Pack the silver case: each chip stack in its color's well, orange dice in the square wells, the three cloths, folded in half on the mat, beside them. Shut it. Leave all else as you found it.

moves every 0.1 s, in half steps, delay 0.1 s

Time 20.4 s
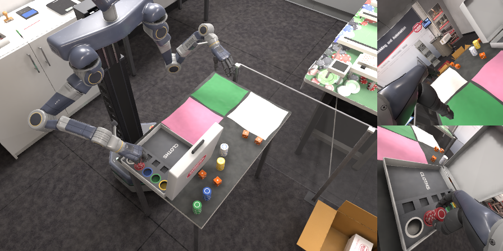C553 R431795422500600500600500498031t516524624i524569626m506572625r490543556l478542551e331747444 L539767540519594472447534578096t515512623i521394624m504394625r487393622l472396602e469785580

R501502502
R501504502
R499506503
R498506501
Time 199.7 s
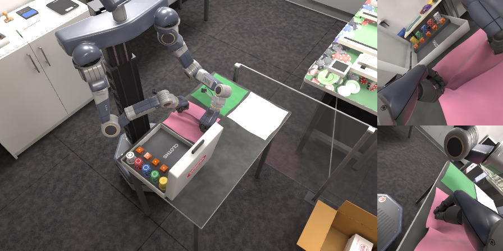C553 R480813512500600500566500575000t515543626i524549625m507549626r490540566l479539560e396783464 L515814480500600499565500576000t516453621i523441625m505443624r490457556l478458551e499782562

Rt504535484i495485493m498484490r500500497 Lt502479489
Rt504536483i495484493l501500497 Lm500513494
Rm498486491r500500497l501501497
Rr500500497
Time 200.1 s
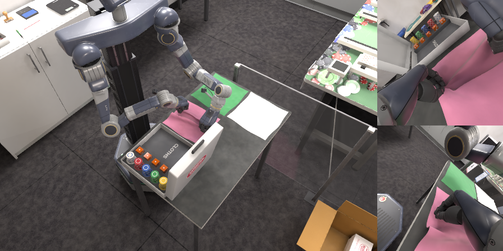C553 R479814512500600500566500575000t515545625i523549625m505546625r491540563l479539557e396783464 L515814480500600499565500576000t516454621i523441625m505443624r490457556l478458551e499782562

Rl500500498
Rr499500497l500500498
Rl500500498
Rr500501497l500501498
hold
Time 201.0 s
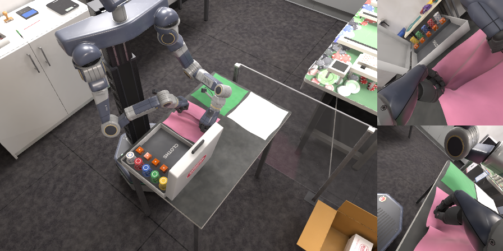C553 R479814512500600500566500575000t516544624i524551625m507549624r490540560l479540555e396783464 L515814480500600499565500576000t516454621i523441625m505444624r490457556l478458551e499782562

Rt499486500i501512501m500510502r500501504l500500502
Rt499486500i500511501r500501503
Rt499488501i499510501m499505501r500500501
Rt500489500i499512500m499508501l500500502
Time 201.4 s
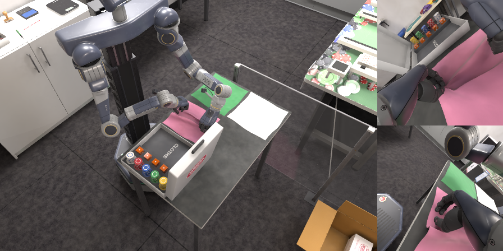C553 R479814512500600500566500576013t515532623i524560625m507558625r490541565l479540557e396783464 L515814480500600499565500576000t516454621i523441625m505444624r490457556l478458551e499782562

Rt500491500i499510500m499509500
Rt500489500i500512500m500512500
Rm500511500
Rt500491500i500510500m500512500
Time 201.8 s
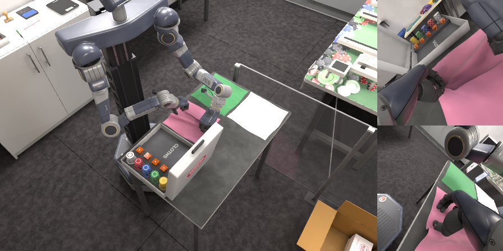C553 R479814512500600500566500575033t515522623i523571624m506568624r490540566l478540559e396783464 L515814480500600499565500576000t516454621i523441625m505444624r490457556l478458551e499782562

Rt501496501i500507501m500505501
Rt501507500i501499501m500496500r500500499
Rt502518498i500493500m500490499r500500497l501500498
Rt502528493i500488498m500485496
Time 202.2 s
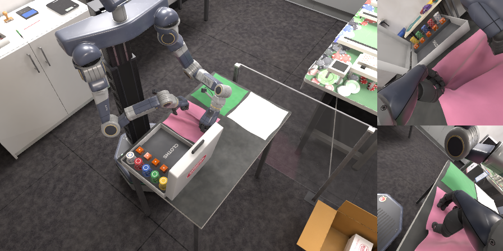C553 R479814512500600500566500575037t515521624i523574625m506572625r490540565l478540559e396783464 L515814480500600499565500576000t516454621i523441625m505444624r490457556l478458551e499782562

Rt502525492i499487497m500488496r500500497l501500497
Rt501513496i500491498m500493498
Rt500498501i500499500m500502501l500500499
Rt498481506i501508502m501511503r500500502l500500502
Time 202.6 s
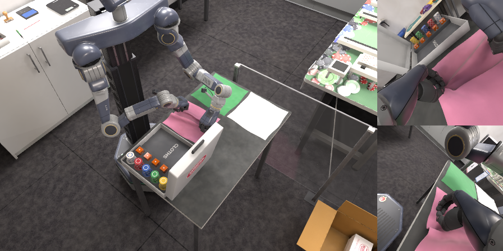C553 R479814512500600500566500575000t517547617i523562622m506558621r491540562l479540556e396783464 L515814480500600499565501576000t516454621i523441625m505444624r490457556l478458551e499782562

Rt498474507i501512503m501515504r499501503
Rt499478505i501512503m500512503r499501503
Ri501511502r500500502l500500502
Rt500491501i501509501m500504501
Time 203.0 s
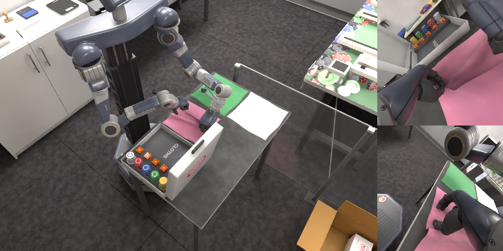C553 R479814512500600500566500575033t515524624i523570625m506573625r490541565l479540558e396783464 L515814480500600499565500576000t516454621i523441625m505444624r490457556l478458551e499782562

Rt500493500i501508500
Rt500493500m500503500
hold
Rt500492500i500507500m500506500
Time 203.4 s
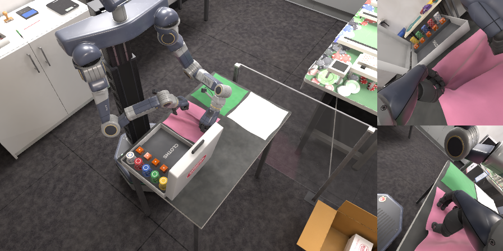C553 R480814512500600500566500575043t515518624i524577625m506575625r490540566l479539559e396783464 L515814480500600499565500576000t516454621i523441625m505444624r490457556l478458551e499782562

Rm500506500
Rt500490500i500509500m500508500
Rt500491500i500508500m500508501
Rt500493500
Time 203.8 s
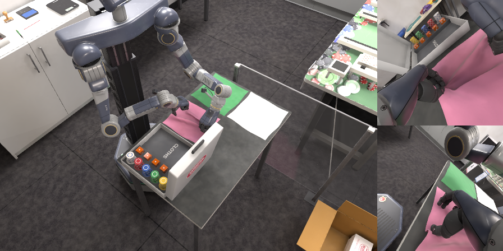C553 R479814512500600500566500575056t515511624i524583625m506581625r490540566l479539559e396783464 L515814480500600499565500576000t516454621i523441625m505444624r490457556l478458551e499782562

Rm501505501
Rt500505500i500499500m500501500
Rt500513500i500494500m500497500r500500498l500500498
Rt501520499i499490500m500493499r500500497
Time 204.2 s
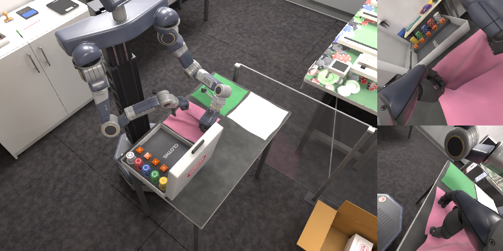C553 R479814512500600500566500575061t515508624i524587625m506582625r490540566l479539559e396783464 L515814480500600499565500576000t516454621i523441625m505444624r490457556l478458551e499782562

Rt501522498i499489500m500491499l501500497
Rt501516498m500494499r500500498
Rt500503499i500498500m500501500l501500499
Rt499487501i500503500m500508501r500500502l500500502
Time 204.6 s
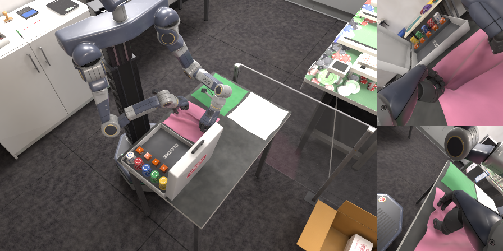C553 R480814512500600500566500576032t516529623i523578625m506574624r491540563l479540556e396783464 L515814480500600499565501576000t516454621i523441625m505443624r490457556l478458551e499782562

Rt499480502i501506500m500511501r499501503
Ri501507500
Rt500488500i501507500r500500502l500500502
Rt500489500i500505500
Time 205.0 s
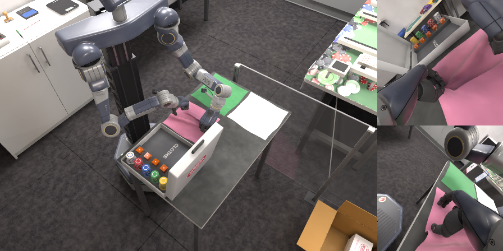C553 R480814512500600500566500576054t515515624i524584625m506584625r490541565l479540559e396783464 L515814480500600499565500576000t516454621i523441625m505444624r490457556l478458551e499782562

Rt500490500i500502500
Rt500492500m500501501
hold
Rt501498500
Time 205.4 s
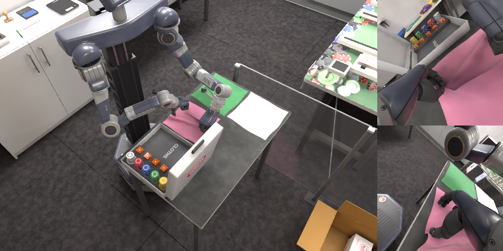C553 R480814512500600500566500576066t515504624i524586625m506585625r490540566l479539560e396783464 L515814480500600499565500576000t516454621i523441625m505444624r490457556l478458551e499782562

Rt500504500i500498500m500499500l500500499
Rt500511500i499495500m500496500r500500498l500500498
Rt501516500i499493500m500494499r500500497l500500497
Ri499493500m500493500
Rt501509500i500495500r500500497l501501497
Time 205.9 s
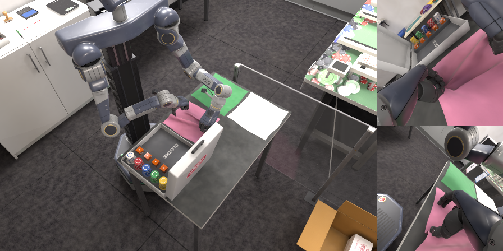C553 R480814512500600500566500576058t515510624i523582625m506583625r490540564l479539558e396783464 L515814480500600499565500576000t516454621i523441625m505444624r490457556l478458551e499782562

Rt500506500m500497500r500500497
Rt500504500i500497500m500498500l500501498
Rt500503500r500501498l500500498
Rt500502500l500500499
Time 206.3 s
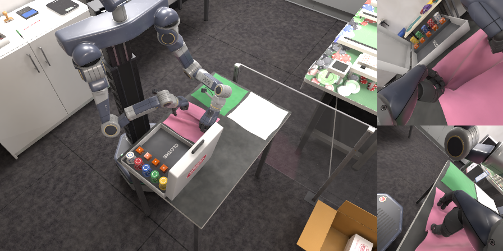C553 R479814512500600500566500575049t515514625i523579625m506577625r490540561l479541555e396783464 L515814480500600499565500576000t516454621i523441625m505444624r490457556l478458551e499782562

R498502501494500505500t500501500i500499500m500501501r499501501l500499501
R498500501488500511500t500499500i500501500m500504501r500500502
R498498501485500514500t500497500i501503500m500505500r500500502
R502498504485500514500t500496500m500505500r500500502l500500502
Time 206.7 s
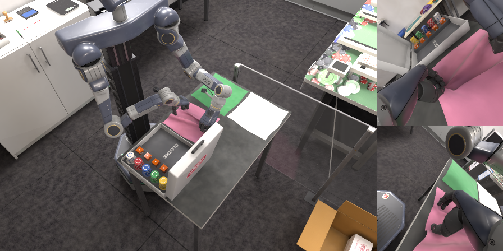C553 R479813512495600494565508575050t515514625i523581625m506578625r490541562l478540555e400782462 L515814480500600499565500576000t516454621i523441625m505444624r490457556l478458551e499782562

R503498505488500511500t500495500i501505500m500508500r500500502
R503500505
R503500505496500502500t500494500i500510500m500510500r500500502l500500502
R504500507t500497500i500509500r500500502
